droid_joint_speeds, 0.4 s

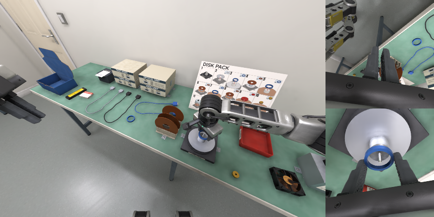R joints 59 44 -79 115 -125 100 -49, 391 -197 89, 12 -22 -97, 88 47 0, 49. L joints 76 93 -57 120 115 -97 -55, 310 345 306, 2 -29 -96, 100 7 0, 6. Torso joints 461. Base. Head 0 46. Camera 121 0 533, 70 0 -72, 0 -100 0

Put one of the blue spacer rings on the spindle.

[-0.02, -0.02, -0.02, -0.04, -0.03, -0.03, -0.01, 0.65, 0.00, 0.00, 0.00, 0.00, 0.00, 0.00, 0.00, 0.93, 0.000, 0.000, 0.000, 0.000, 0.00, 0.00]
